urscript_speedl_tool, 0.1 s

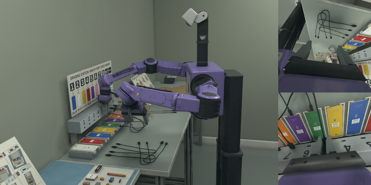R -244 545 1703, -8 100 3, -29 1 -96, 15. L -31 449 1251, 17 82 55, -96 0 29, 84. Base. Camera 691, -1 24 97, 100 5 0

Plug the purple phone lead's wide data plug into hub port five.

speedl(in_tool([0.000, 0.000, 0.000, 0.00, 0.00, 0.00]), a=5) # right
rq_move(255) # right
speedl(in_tool([0.000, 0.000, 0.000, 0.00, 0.00, 0.00]), a=5) # left
rq_move(27) # left
set_base([0.000, 0.000, 0.00])
